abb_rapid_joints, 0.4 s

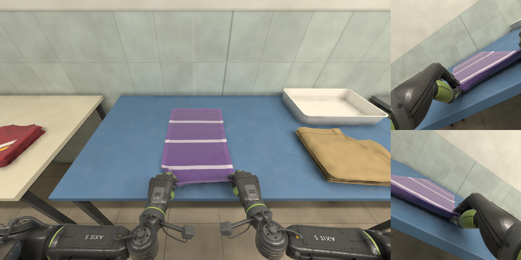R joints 36 54 -89 133 -42 -74 102, 409 -134 806, 63 16 -76, 77 0 64, 0, tips 15 42 125, 21 53 126, 2 49 127, -13 48 122, -28 50 109. L joints 36 41 -91 131 -42 -84 96, 401 76 806, 63 -15 -76, -77 0 -64, 0, tips 16 -39 123, 21 -49 125, 7 -46 125, -12 -48 122, -28 -50 109. Torso joints 352. Base. Head 0 42. Camera 104 -1 1327, 74 0 -67, 0 -100 0
T_ROB_R: MoveAbsJ [35.6,53.6,-88.9,132.8,-42.2,-74.1,102.3], vmax, fine, tool0;
T_ROB_R: g_MoveTo 0.0;
T_ROB_R: Set_thumb [15.1,42.2,124.9];
T_ROB_R: Set_index [20.9,53.2,126.2];
T_ROB_R: Set_middle [2.2,49.4,126.7];
T_ROB_R: Set_ring [-12.9,48.0,122.0];
T_ROB_R: Set_little [-28.0,49.7,109.1];
T_ROB_L: MoveAbsJ [36.5,41.2,-91.3,130.8,-41.8,-83.6,96.4], vmax, fine, tool0;
T_ROB_L: g_MoveTo 0.0;
T_ROB_L: Set_thumb [15.9,-39.1,122.7];
T_ROB_L: Set_index [21.5,-48.8,125.2];
T_ROB_L: Set_middle [6.7,-46.1,124.7];
T_ROB_L: Set_ring [-12.4,-48.1,121.5];
T_ROB_L: Set_little [-27.6,-49.7,109.4];
Set_torso [351.6];
Set_base [0.0,0.0,0.0];
Set_head [-0.1,42.0];

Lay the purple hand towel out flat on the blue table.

T_ROB_R: MoveAbsJ [35.9,54.3,-88.5,133.8,-41.4,-74.2,101.7], vmax, fine, tool0;
T_ROB_R: g_MoveTo 30.3;
T_ROB_R: Set_thumb [14.6,23.4,123.8];
T_ROB_R: Set_index [20.6,69.4,125.4];
T_ROB_R: Set_middle [4.3,68.5,125.1];
T_ROB_R: Set_ring [-12.9,67.4,122.0];
T_ROB_R: Set_little [-28.3,67.4,109.6];
T_ROB_L: MoveAbsJ [36.7,41.4,-90.9,131.6,-41.2,-83.9,95.7], vmax, fine, tool0;
T_ROB_L: g_MoveTo 29.2;
T_ROB_L: Set_thumb [15.2,-25.3,124.8];
T_ROB_L: Set_index [20.6,-68.9,125.4];
T_ROB_L: Set_middle [3.3,-68.2,124.8];
T_ROB_L: Set_ring [-12.7,-68.6,122.0];
T_ROB_L: Set_little [-27.7,-68.5,109.3];
Set_head [-0.1,41.8];
